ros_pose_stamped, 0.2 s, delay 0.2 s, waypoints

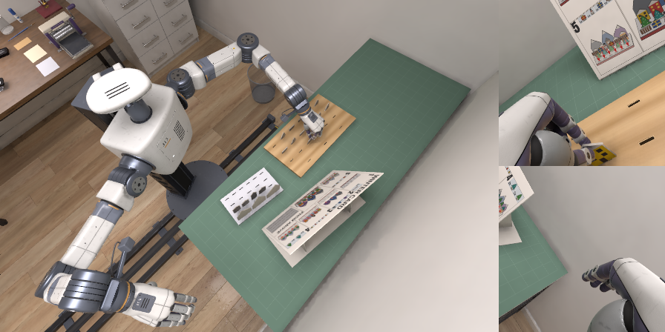R 401 -478 1164, 0 0 -100, 100 0 0, 96, tips 15 -12 123, 21 106 124, 4 106 125, -13 107 122, -28 104 102. L 640 262 867, 9 -4 -100, -93 35 -10, 0, tips 15 -40 125, 16 -55 126, 6 -44 74, -10 -40 66, -21 -39 60. Base. Camera 629 -346 1877, -19 35 -92, 94 32 -8
right_pose: {position: {x: 0.4015, y: -0.4783, z: 1.1644}, orientation: {x: 0.707, y: 0.707, z: 0.000, w: 0.000}}
right_gripper: {position: 0.0960}
right_thumb: {thumb_x: 0.0149, thumb_y: -0.0119, thumb_z: 0.1231}
right_index: {index_x: 0.0211, index_y: 0.1056, index_z: 0.1242}
right_middle: {middle_x: 0.0039, middle_y: 0.1062, middle_z: 0.1253}
right_ring: {ring_x: -0.0126, ring_y: 0.1067, ring_z: 0.1216}
right_little: {little_x: -0.0281, little_y: 0.1044, little_z: 0.1022}
left_pose: {position: {x: 0.6404, y: 0.2624, z: 0.8668}, orientation: {x: -0.568, y: 0.821, z: -0.042, w: 0.025}}
left_gripper: {position: 0.0000}
left_thumb: {thumb_x: 0.0147, thumb_y: -0.0402, thumb_z: 0.1251}
left_index: {index_x: 0.0160, index_y: -0.0552, index_z: 0.1263}
left_middle: {middle_x: 0.0064, middle_y: -0.0437, middle_z: 0.0740}
left_ring: {ring_x: -0.0098, ring_y: -0.0398, ring_z: 0.0658}
left_little: {little_x: -0.0213, little_y: -0.0390, little_z: 0.0597}
base: {forward: 0.0000, left: 0.0000, turn_left: 0.000}

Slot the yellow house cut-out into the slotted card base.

right_pose: {position: {x: 0.4016, y: -0.4782, z: 1.1643}, orientation: {x: 0.707, y: 0.707, z: 0.000, w: 0.000}}
left_pose: {position: {x: 0.6404, y: 0.2624, z: 0.8708}, orientation: {x: -0.568, y: 0.821, z: -0.042, w: 0.025}}
left_thumb: {thumb_x: 0.0157, thumb_y: -0.0492, thumb_z: 0.1211}
left_index: {index_x: 0.0170, index_y: -0.0472, index_z: 0.1222}
left_middle: {middle_x: 0.0064, middle_y: -0.0437, middle_z: 0.0710}
left_ring: {ring_x: -0.0098, ring_y: -0.0398, ring_z: 0.0628}
left_little: {little_x: -0.0203, little_y: -0.0389, little_z: 0.0567}
base: {forward: -0.0001, left: -0.0001, turn_left: 0.000}
